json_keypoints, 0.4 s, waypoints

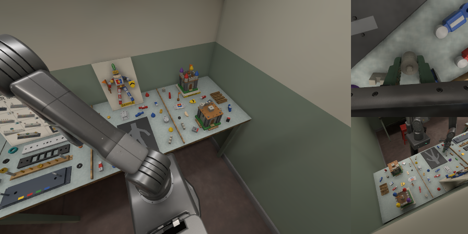R 379 209 24, 0 0 -100, -83 56 0, 28. Base. Camera -99 -28 744, 58 -25 -77, -39 -92 0
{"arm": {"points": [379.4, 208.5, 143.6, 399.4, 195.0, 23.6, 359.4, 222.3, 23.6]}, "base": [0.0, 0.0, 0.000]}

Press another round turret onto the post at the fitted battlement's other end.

{"arm": {"points": [379.3, 195.1, 195.7, 395.6, 184.2, 75.7, 364.0, 205.9, 75.6]}, "base": [0.0, 0.7, 0.000]}
